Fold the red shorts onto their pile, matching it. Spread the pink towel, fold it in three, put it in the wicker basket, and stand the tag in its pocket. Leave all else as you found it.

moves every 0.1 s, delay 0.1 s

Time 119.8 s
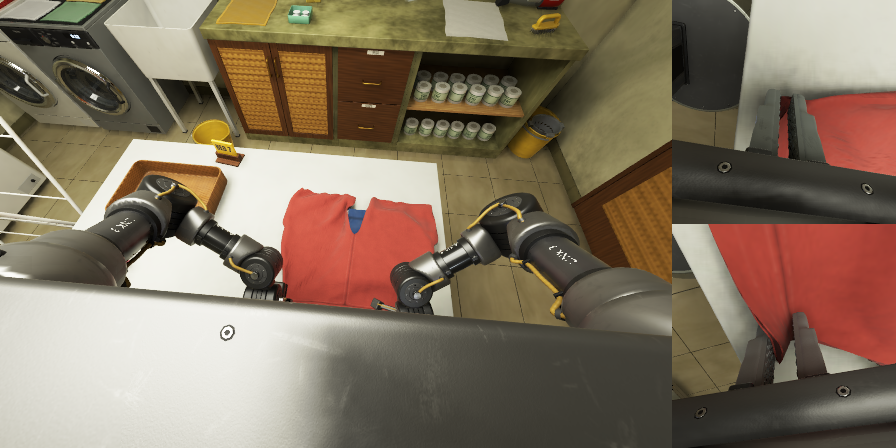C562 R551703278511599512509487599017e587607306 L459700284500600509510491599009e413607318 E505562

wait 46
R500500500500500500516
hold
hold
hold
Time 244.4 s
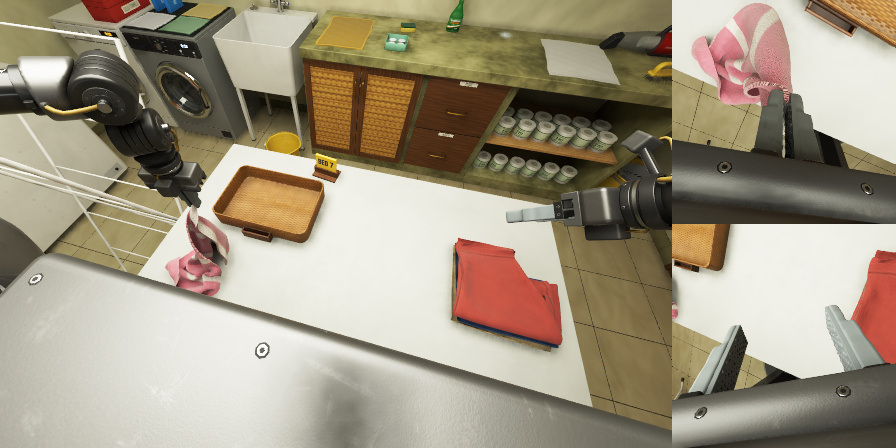C558 R585593313462582542592531523070e655528241 L412624344495600503600505496004e365539315 E515558

R497495503509492505500 L506453492500491503500e508460497
R497495503509492505500 L508454492500491502500e511458496
R497495503509492504500 L516457495500489501500e515461500
R497495503509492504500 L525460498500487499500e520459502
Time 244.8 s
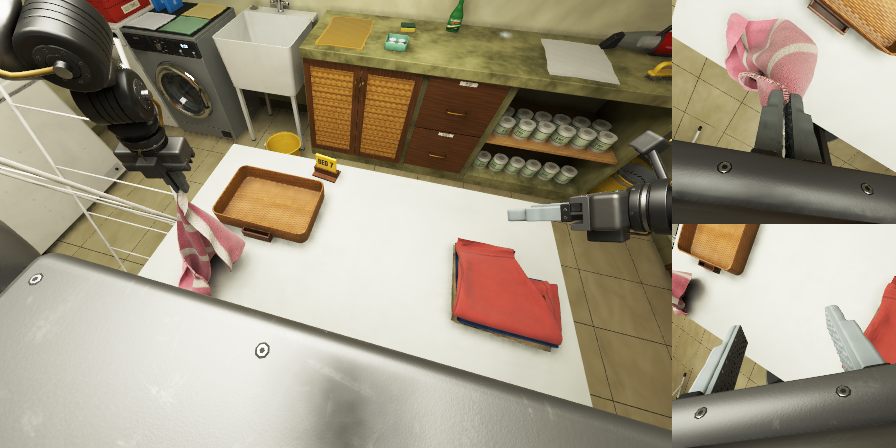C558 R584592314452574547587533537070e657534235 L415606341492600503599508509004e368524314 E515558

R497495503509492505500 L530462500499486498500e524460503
R498496503509492505500 L532462501499485498500e524463502
R498495502509492505500 L532462501500485498500e523469502
R497495502509492505500 L532462500500485497500e522472501
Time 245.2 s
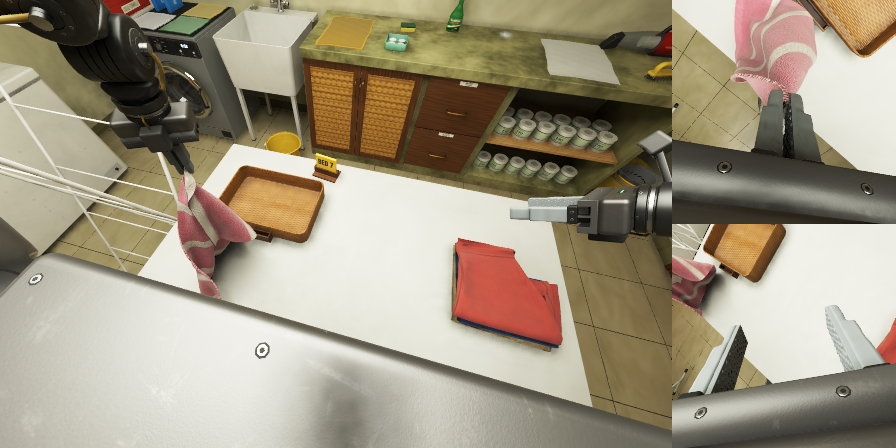C558 R583590315442565549580533550070e658538230 L426591341493600501596506528004e376508314 E515558

R497494502509492505500 L531462500500485497500
R497495502509492505500 L531462500500485497500
R497495502509492505500 L531462501500485498500e525470495
R497495502509492505500 L532462501500485498500e527467490
